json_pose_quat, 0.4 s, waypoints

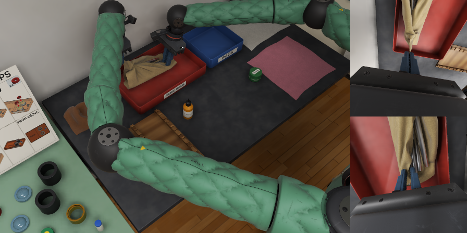R 952 55 32, 3 26 -96, 100 0 4, 12. L 973 252 143, 0 0 -100, -100 0 0, 1. Base. Camera 106 683 1091, 46 -37 -81, -62 -78 0
{"right": {"position": [0.952, 0.055, 0.032], "rotation": [0.082, -0.699, -0.703, -0.106], "gripper": 0.012}, "left": {"position": [0.973, 0.252, 0.143], "rotation": [0.001, 0.709, -0.705, 0.000], "gripper": 0.001}, "base": [0.000, 0.000, 0.000]}

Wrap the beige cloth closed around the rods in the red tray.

{"right": {"position": [0.949, 0.056, 0.032], "rotation": [0.085, -0.700, -0.702, -0.101], "gripper": 0.005}, "left": {"position": [0.973, 0.253, 0.144], "gripper": 0.003}}
